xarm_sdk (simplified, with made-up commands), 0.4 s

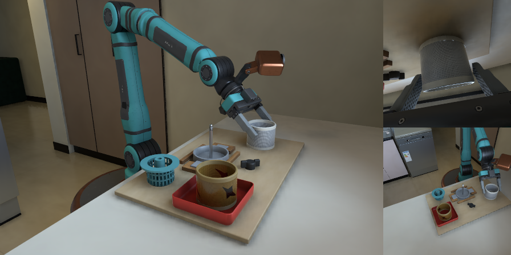R 632 -217 61, 71 -27 -65, 35 94 0, 86. Camera 775 -963 321, -41 85 -32, 90 43 -2
arm.set_servo_cartesian([631.6, -217.1, 60.7, 179.7, 49.4, 159.1])
arm.set_gripper_position(663)

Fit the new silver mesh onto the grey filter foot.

arm.set_servo_cartesian([631.8, -217.1, 66.8, 179.8, 49.4, 159.2])
arm.set_gripper_position(571)
